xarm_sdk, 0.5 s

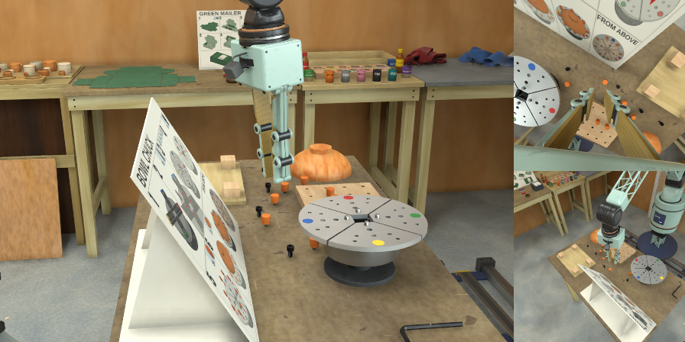R 960 179 128, -9 -3 -100, 38 -92 -1, 27. Base. Camera 1117 1251 507, -10 -94 -34, -99 11 -1
arm.set_servo_cartesian([960.2, 179.2, 127.6, -179.3, 5.4, 22.4])
arm.set_gripper_position(130)
base.move(0.0, 0.0, 0.0)

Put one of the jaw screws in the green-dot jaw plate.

arm.set_servo_cartesian([986.4, 122.3, 70.3, -180.2, 0.7, 29.1])
base.move(0.0, 0.2, 0.0)
